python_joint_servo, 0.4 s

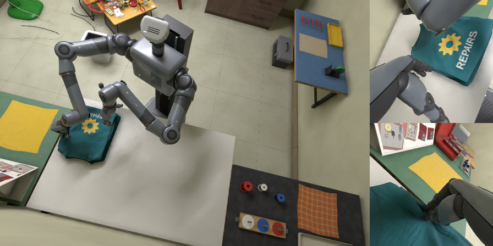R joints 82 59 -100 99 58 -80 126, 639 -263 71, 0 1 -100, 50 -86 -1, 0, tips 15 40 124, 24 52 125, 6 53 125, -13 48 121. L joints 72 35 -53 123 77 -109 85, 408 -41 229, -43 10 -90, -88 14 44, 96, tips 17 13 122, 29 -106 123, 6 -107 124, -18 -107 121. Torso joints 622. Base. Camera 675 445 1324, -38 -11 -92, -54 83 13
right.servo_j([1.429, 1.036, -1.739, 1.725, 1.015, -1.402, 2.194])
right.gripper.move(0.000)
right.move_thumb(0.015, 0.040, 0.124)
right.move_index(0.024, 0.052, 0.125)
right.move_middle(0.006, 0.053, 0.125)
right.move_ring(-0.013, 0.048, 0.121)
left.servo_j([1.259, 0.608, -0.924, 2.154, 1.352, -1.908, 1.492])
left.gripper.move(0.096)
left.move_thumb(0.017, 0.013, 0.122)
left.move_index(0.029, -0.106, 0.123)
left.move_middle(0.006, -0.107, 0.124)
left.move_ring(-0.018, -0.107, 0.121)
torso.move(0.622)
base.move(0.000, 0.000, 0.000)

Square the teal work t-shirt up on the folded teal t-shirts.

right.servo_j([1.432, 1.044, -1.734, 1.715, 1.020, -1.399, 2.176])
right.move_thumb(0.024, 0.084, 0.098)
right.move_index(0.022, 0.025, 0.111)
right.move_middle(0.006, 0.039, 0.117)
right.move_ring(-0.012, 0.048, 0.121)
left.move_index(0.030, -0.106, 0.123)
left.move_middle(0.006, -0.108, 0.125)
